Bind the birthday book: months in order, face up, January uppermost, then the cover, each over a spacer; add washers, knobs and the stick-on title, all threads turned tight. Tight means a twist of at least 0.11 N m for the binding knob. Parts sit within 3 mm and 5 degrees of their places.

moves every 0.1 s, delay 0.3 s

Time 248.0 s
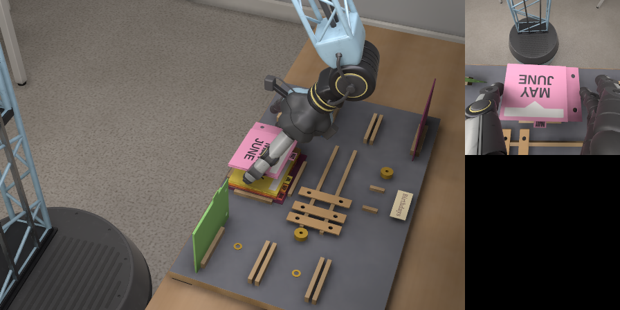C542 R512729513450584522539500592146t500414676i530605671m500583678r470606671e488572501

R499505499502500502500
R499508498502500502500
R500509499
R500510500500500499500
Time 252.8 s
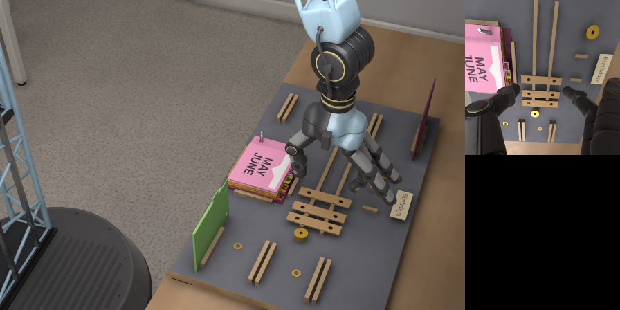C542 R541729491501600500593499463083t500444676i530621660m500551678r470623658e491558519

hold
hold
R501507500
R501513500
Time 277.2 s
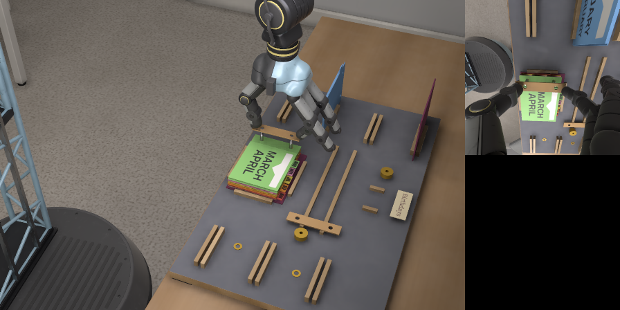C542 R518726527500600500592500462075t500449676i530612667m500548676r470617664e490545540

R499506500
R500508500
R500510500
R499512500
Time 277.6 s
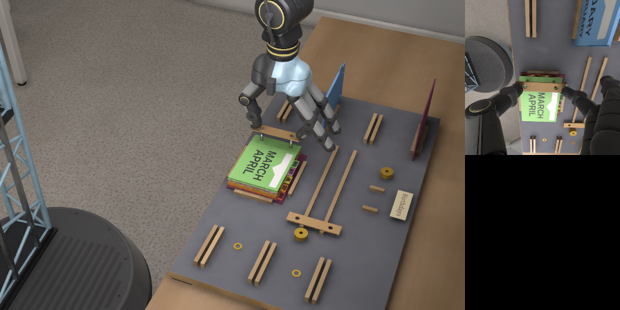C542 R518727527500600498592499462075t500449676i530612667m500548676r470617664e491546542

R499513500t500504500i500499501m500494500
R501509500t500501500i500499500m500498500
R500505500t500499500i500500499m500500501
R500502500i500501499m500501501
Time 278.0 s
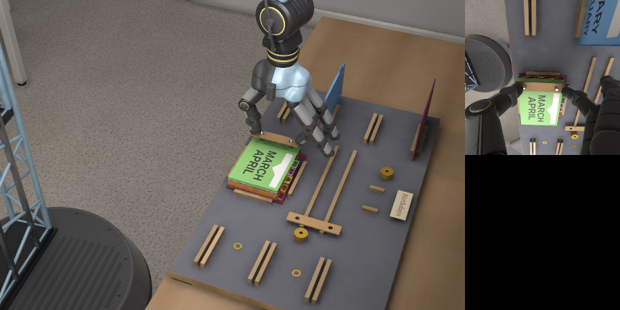C542 R518731527499600498592500462075t500449676i530611667m500548676r470617664e492550543

Rt500499500m500502501
Rt500498500m500502501
Rt500496500m500504500
Rt500493500i500504498m500506500r500502498
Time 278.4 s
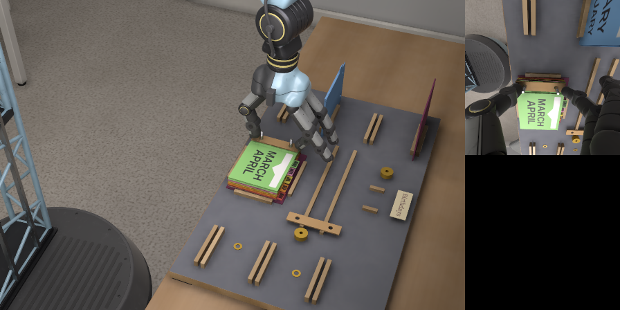C542 R518733527499600498592500462076t500449676i530611667m500548677r470617664e492552543

Rt500495500i500508495m500504500r500505496
Ri500509493r500505495
R500494500t500499500i500507494m500499500r500505496
R500485500t500499500m500501500r500505496
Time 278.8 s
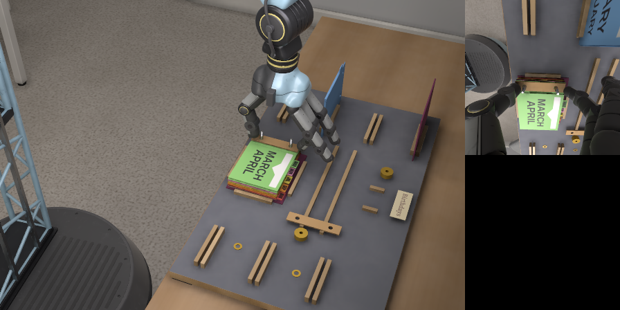C542 R518733527499600498592500462086t500444676i530615665m500554678r470617664e492552543

R502476502498498499500t500496500i500503497m500504500
R504472505495494498500t500492500m500507500r500504496
R506472510492489497500t500489500m500510500
R509472513490486497500t500488500i500501499m500511500
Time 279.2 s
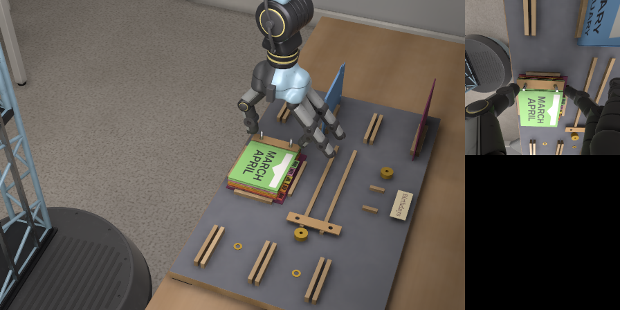C542 R518731527499600498592500462088t500443676i530623659m500554678r470621661e492550543

R509475514489484497500t500489500m500511500
R510479514488484496500t500492500m500511500
R509484514488484496500t500490500m500511500
R510487514488483496500t500486500m500511500
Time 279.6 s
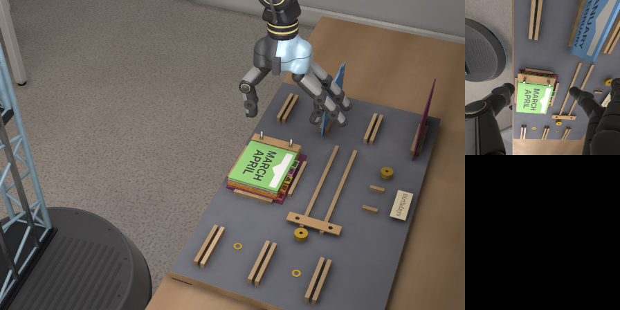C542 R521718531505599487597492477112t500431676i530624657m500566678r470624657e488540557

R509491514488483496500t500488501m500511500
R509493514488483495500t500488500m500511500
R509495514489484495500m500508500
R509496514489484495500
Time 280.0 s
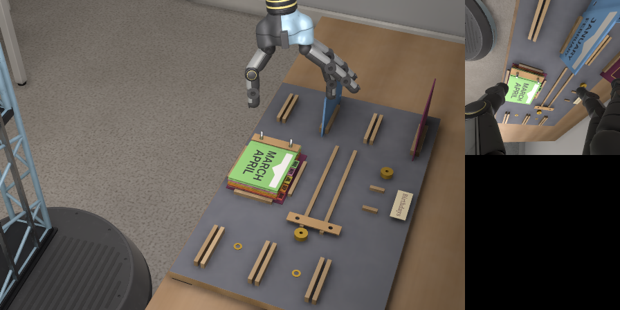C542 R525712536515595474599485502140t500418676i530624657m500581678r470624657e483538579

R509498513489484496500t500497500
R509498513488484495500
R509498513488483495500
R509499513489483495500
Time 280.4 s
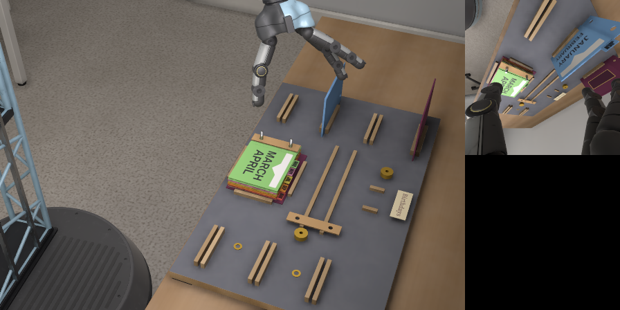C542 R529710541529589466594480527152t500408676i530624657m500591678r470624657e476542598

R509500512489484495500t500501500e481525536
R508501512489484495500e479528537
R508501512489483495500
R508501513489483495500
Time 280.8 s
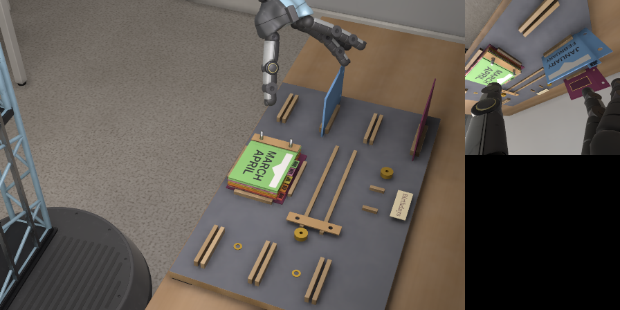C542 R532709546541583461585481549152t500407676i530624657m500591678r470624657e468550616

R509501512489484495500
R509500512489484494500
R509501512489484494500
R509501511489484495500
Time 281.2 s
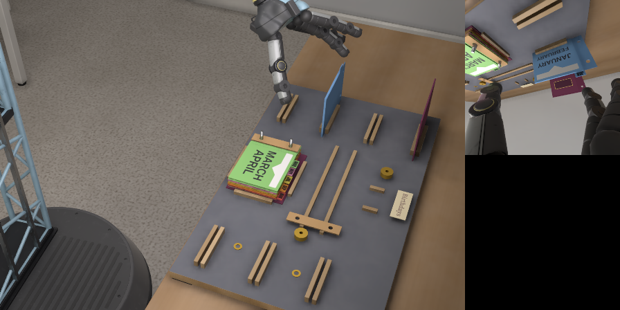C542 R537709552557572461568485572152t500408676i530624657m500591678r470624657e460561629

R509503510489484495500
R509505509491486495500
R508509506493490496500
R508512502495494498500
